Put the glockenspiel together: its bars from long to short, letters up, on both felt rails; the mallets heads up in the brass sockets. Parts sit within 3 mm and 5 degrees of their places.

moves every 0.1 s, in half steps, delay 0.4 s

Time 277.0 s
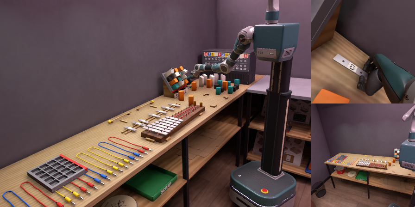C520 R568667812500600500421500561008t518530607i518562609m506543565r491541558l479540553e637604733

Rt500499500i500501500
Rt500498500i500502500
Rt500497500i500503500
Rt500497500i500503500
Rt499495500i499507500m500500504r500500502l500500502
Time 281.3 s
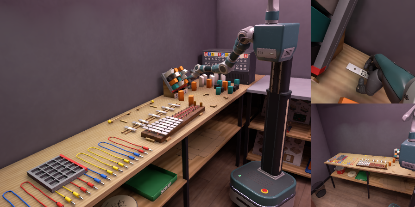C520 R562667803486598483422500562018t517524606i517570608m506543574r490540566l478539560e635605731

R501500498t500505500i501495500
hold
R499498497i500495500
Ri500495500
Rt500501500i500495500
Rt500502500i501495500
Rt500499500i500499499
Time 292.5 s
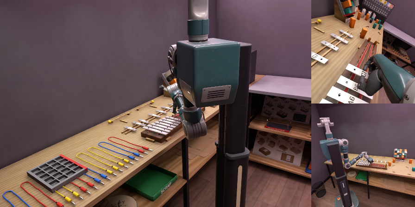C520 R525649614482597514562500579009t517530606i518563609m506545563r490543556l478542551e539627509

R496520494508500503500
R498522495
R499522497
R501518498
R501512498
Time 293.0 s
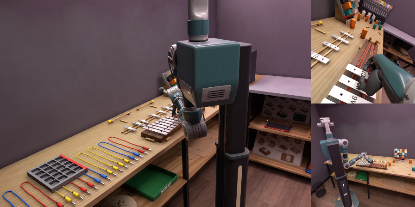C520 R524652614480596519562497579009t517530606i518563609m506545563r490543556l478542551e538627505

R501508498
hold
hold
hold
hold
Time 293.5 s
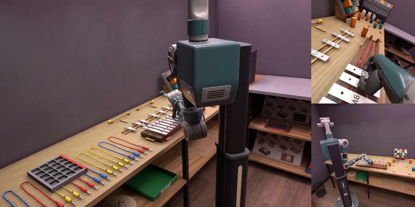C520 R524656614480596519562497579009t517530606i518563609m506545563r490543556l478542551e538626504

hold
R500500500t499502499i501496498
Rt499500500i500499500
Rt500499500i500501500
Rt500498500i500502500
Rt500497500i500503500
hold
R501498498t500496501i500502500
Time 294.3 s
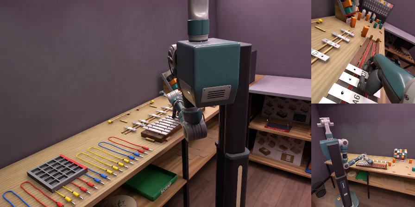C520 R524656614480596519562497579009t517530606i518563609m506545563r490543556l478542551e538626504

R499488497
R499478496
R495466496500496500500i500502500m500499502r500499501l500499501
R491462495502490501500t500501500i500501499m500499505r500499502
R479468493503480499500m500498507r500500505l501498505e530496504
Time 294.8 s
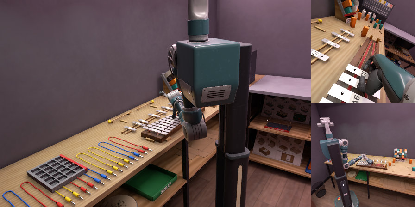C520 R524656614480596519562497579015t517527606i518566609m506545563r490543556l478542551e538626504

R471478487503470497500i500499499m500499507r500499504l501499503e556490505
R467484486503462497500t500501500m500500506r500499507l501499505e581484510
R464486487505460498500l501499504e595476519
R462490486505460498500r500499504l500499504e599468527
R460492486505460498500r500500502l500500502e597462537
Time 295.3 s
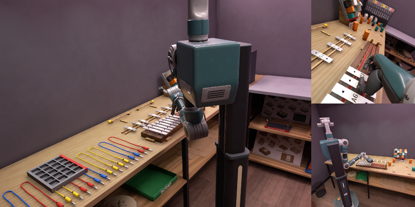C520 R521648613479596518553496584015t517526607i518568608m506543569r490542559l478540554e544626505

R460494486505460498500m500500501r500500501e592456546
R460494486505460498500e587450553
R460494486505460498500e581444563
R460496486503460497500e574438571
R460496486503460499500e562440571
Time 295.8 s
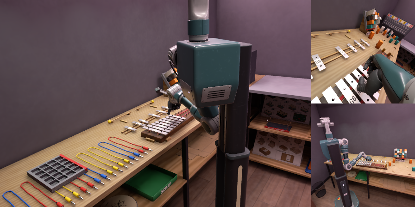C520 R511646609477596514520491597014t517527607i518567608m506543574r490540566l478539559e569617512

R460496486503460499500e542450562
R460498486505460498500e526462552
R459498485505460498500
R459498485505460498500e511470551
R459498485503460497500e507472551
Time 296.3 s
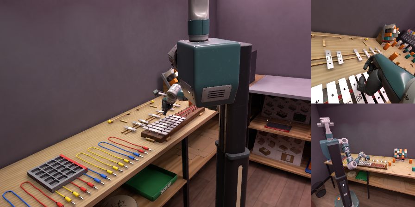C520 R501645605475596509484487598014t517527607i518567608m506543574r490540566l478539559e586603528

R459498485503460497500
R460498488506460496500
R460500486506460496500e498462565
R459500485505460498500e489474554
R459500485503460497500e484486545
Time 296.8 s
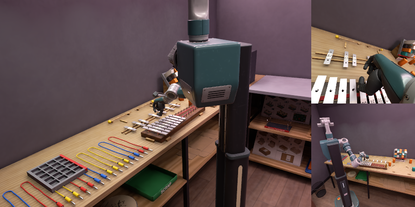C520 R491645602476597503450485585014t517527607i518567608m506543574r490540566l478539559e589595541

R459498485503460497500e478492543
R459500485505460498500e476492542
R459500485505460498500e472494543
R459500485505460498500e468498542
R459500483504460495500e464504536
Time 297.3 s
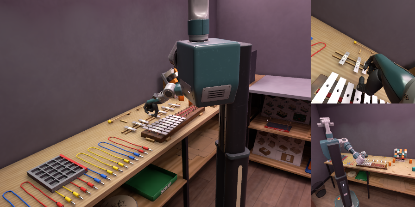C520 R481645598479598499423484561014t517527607i518567608m506543574r490540566l478539559e586589554

R459502483504460495500e461510531
R459502485505460498500e457520525
R457502484505460498500e453520525
R457502483505460498500e451504536
R459502483504460495500e451490546
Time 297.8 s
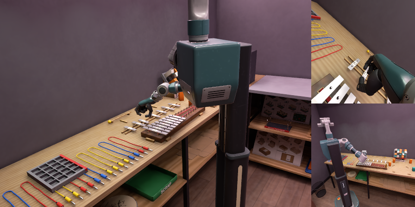C520 R471645595483598496406485529014t517527607i518567608m506543574r490540566l478539559e578590563

R461504484504460495500
R459502485505460498500
R459502483505460498500
R459502483505460498500
R459504483503460497500
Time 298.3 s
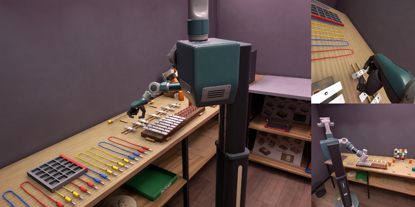C520 R460646591488599495401487493014t517527607i518567608m506543574r490540566l478539559e566590573

R459504483504460495500
R459504483506462496500
R459504483505462498500
R461506484503460497500
R462506482503460497500
